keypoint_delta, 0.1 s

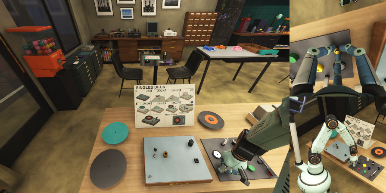R 408 656 239, 0 100 -1, -77 1 64, 13, tips 0 -15 146, 11 6 146, -13 7 146. Base. Camera 681, 0 61 79, 100 0 0

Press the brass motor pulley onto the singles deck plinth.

R496472502491500508510500492t500507496i490494494m509495495 B500500500
